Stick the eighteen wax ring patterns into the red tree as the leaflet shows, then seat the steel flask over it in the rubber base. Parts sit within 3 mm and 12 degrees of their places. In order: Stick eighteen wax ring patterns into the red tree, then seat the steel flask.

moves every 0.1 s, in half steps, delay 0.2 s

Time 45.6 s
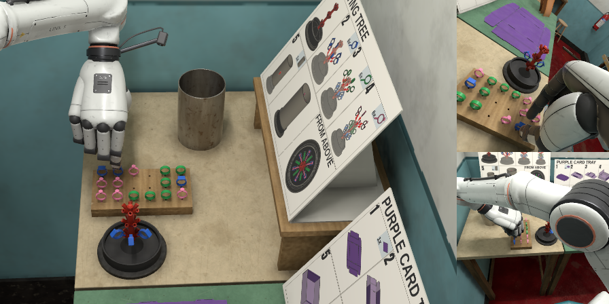C543 R457767525502600492502492400002t521549677i522583678m509562606r486557594l469555585e392678481

R499514497
R499508497
hold
hold
hold
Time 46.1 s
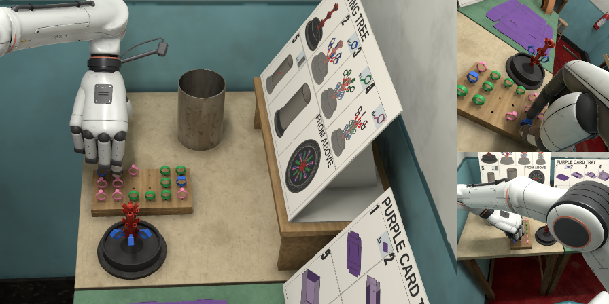C543 R457772525502600492502492400002t521549677i522583678m509562606r486557594l469555585e393679482

hold
Rt500506500i501495500
hold
Rt500506500i501494500
Rt500503499i500497499
Rt501506497i501493497m500500498r500500498l501501498
Rt501510496i502490496m500499495r500500496l501501496
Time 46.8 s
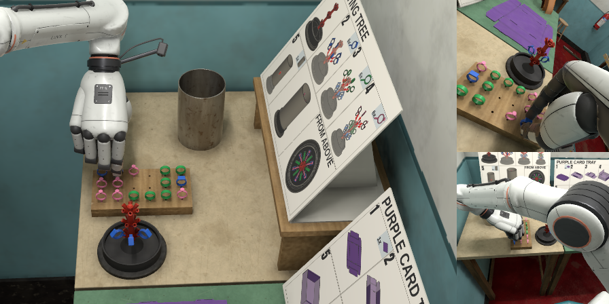C543 R457772525502600492502492400000t521553677i523581679m509562605r486557594l469555585e393679482

R501496498t501511497r500500496
R499490497i501491497m500500495r500500496l501501496
R499480497t501510497m500500495r500500496l501501496
R499470497r500500496
R501460498m500500496r500501496l500501497
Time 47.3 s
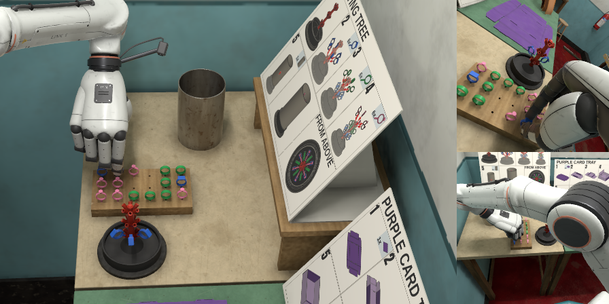C543 R457771525502600492502492400000t521553677i523580678m509561600r486557589l470556580e393679482

R501452498m500500496r500501496l500501497
R502450496498494504500
R503454493496480509500m500500496r499501496l500501497
R506460492495470513500
R506466492492466514500m500501497r499502498l500501498
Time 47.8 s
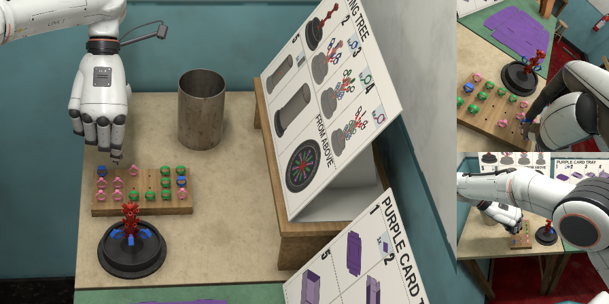C543 R457760525501600492504492400000t521553677i523580678m509562594r486558583l470558575e391676480

R508472491492466514500
R509476489490468513500m500502498r500502499
R508480486490468513500
R508484486490466513500
R509486484489466511500
